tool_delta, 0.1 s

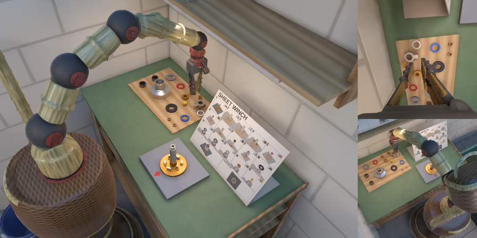R 86 952 1130, 0 100 0, -85 0 -53, 22. Base. Camera 1104, 0 72 69, 100 0 0

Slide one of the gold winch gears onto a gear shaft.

R499499502500501501500 B500500500
